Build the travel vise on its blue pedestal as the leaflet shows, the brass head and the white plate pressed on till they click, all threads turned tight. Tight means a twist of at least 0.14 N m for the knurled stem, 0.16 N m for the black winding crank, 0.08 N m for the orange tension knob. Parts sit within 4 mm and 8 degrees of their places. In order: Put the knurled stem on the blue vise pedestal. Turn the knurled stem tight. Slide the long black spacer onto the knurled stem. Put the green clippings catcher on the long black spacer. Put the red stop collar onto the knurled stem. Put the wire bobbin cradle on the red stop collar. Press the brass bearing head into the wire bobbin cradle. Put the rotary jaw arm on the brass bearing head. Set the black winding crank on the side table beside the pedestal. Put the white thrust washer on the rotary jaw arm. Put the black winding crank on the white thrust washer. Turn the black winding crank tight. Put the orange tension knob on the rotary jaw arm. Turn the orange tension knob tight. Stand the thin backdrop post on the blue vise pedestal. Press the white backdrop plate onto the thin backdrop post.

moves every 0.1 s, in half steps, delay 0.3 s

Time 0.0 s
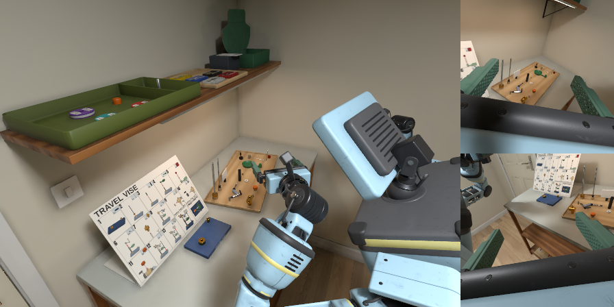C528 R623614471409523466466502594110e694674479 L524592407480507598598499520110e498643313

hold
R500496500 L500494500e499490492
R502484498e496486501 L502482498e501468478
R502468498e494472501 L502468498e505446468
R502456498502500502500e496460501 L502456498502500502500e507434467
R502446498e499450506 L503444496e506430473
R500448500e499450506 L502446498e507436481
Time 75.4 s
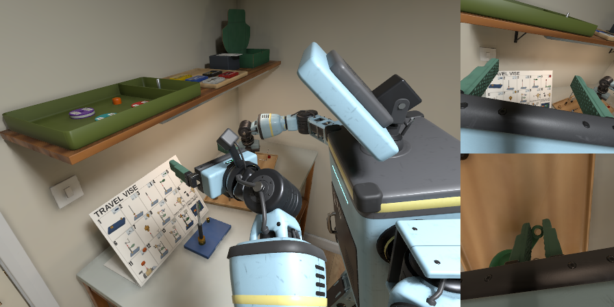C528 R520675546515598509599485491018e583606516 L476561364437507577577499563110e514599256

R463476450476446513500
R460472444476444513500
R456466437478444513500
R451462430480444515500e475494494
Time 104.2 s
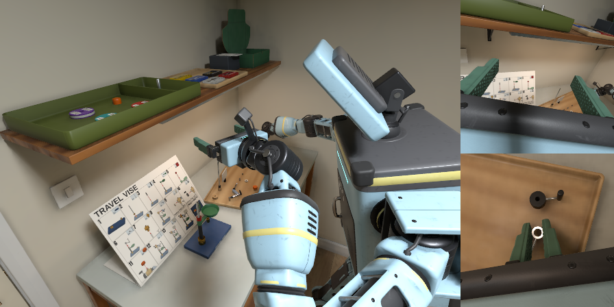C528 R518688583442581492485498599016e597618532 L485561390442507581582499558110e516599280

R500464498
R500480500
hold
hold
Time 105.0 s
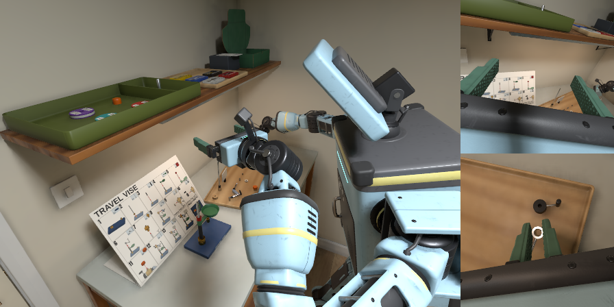C528 R518679583442581492485498599016e600613533 L485561390442507581582499558110e516599280

R470470401500486500500
R466466388500486498500
R466466384500484498500
R466466384500484498500
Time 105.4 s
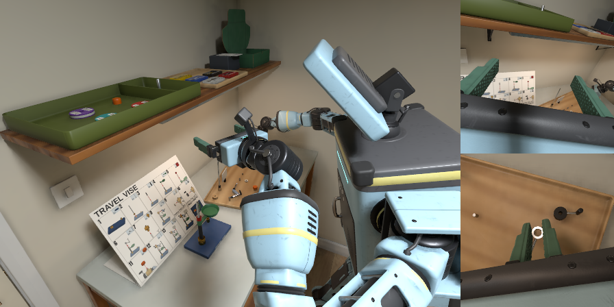C528 R513674568443582489477498597016e607608535 L485561390442507581582499558110e516599280

R464464384498484498500
R464466384498484498500
R464466384500484498500
R466466384500484498500
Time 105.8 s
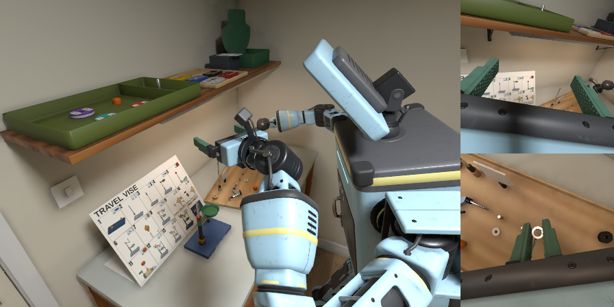C528 R505667543446583483466498594016e609605535 L485561390442507581582499558110e516599280

R466464384500484498500e460500496
R464466384498486498500
R464466386500486498500
R466468384500484498500
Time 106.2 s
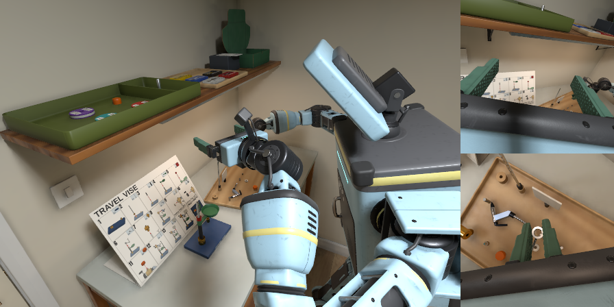C528 R498659517450584477455498589016e602606534 L485561390442507581582499558110e516599280

R466464384500484498500
R466464384500484498500
R464466386500484498500e419500472
R464466386500484498500e416494466
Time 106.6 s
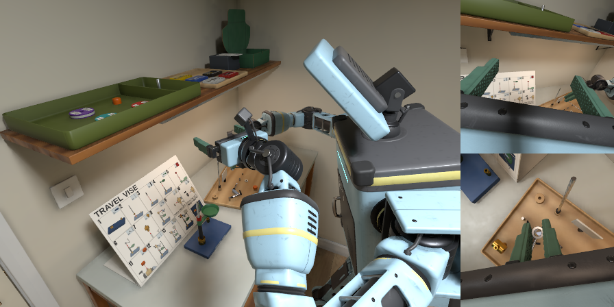C528 R490652492454584472446498584016e588608532 L485561390442507581582499558110e516599280

R466464384500486498500
R466464386500486498500
R466466386500484498500
R466466386500484498500
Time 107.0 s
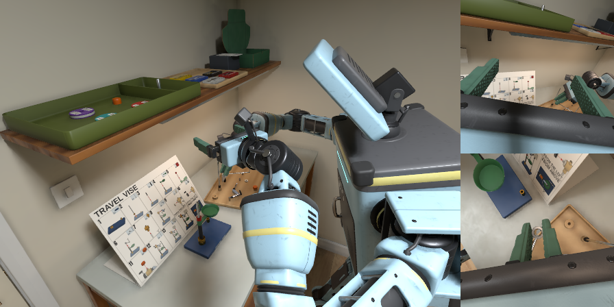C528 R482644466459585468436499577016e570608524 L485561390442507581582499558110e516599280

R466466388500486498500
R468470398500488500500
R474474413500490500500
R483480437500492500500
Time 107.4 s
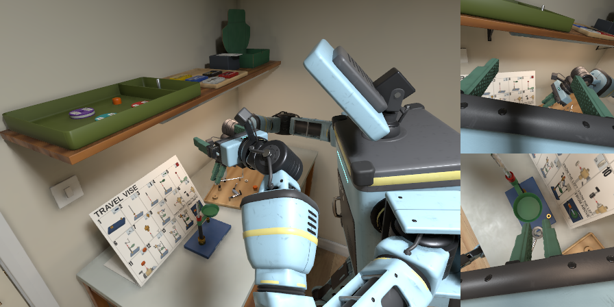C528 R474637441465586463428500569016e551606510 L485561390442507581582499558110e516599280

R490486460500494500500
R494494483
R499498496
hold
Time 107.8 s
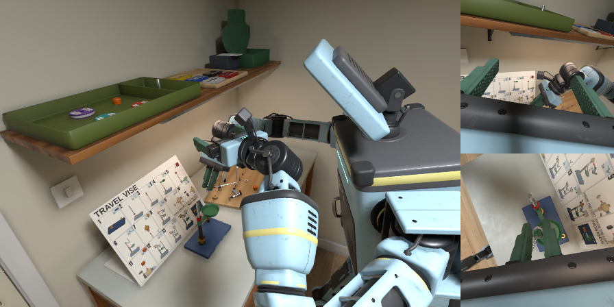C528 R470632427468586462423500564016e542603500 L485561390442507581582499558110e516599280

R500500500
R496500497
R481502479
R466502459500500498500
R458502452
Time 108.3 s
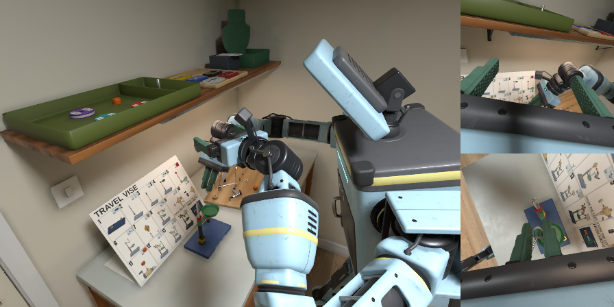C528 R469632426467586461423500564016e542603499 L485561390442507581582499558110e516599280

R464500456500500500500
R479504475
R493508493
R500512502
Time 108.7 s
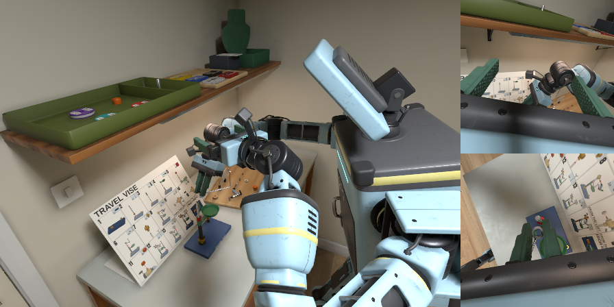C528 R462632418469587461423501564016e535602488 L485561390442507581582499558110e516599280

R502514502
R500516500
R500516500
hold
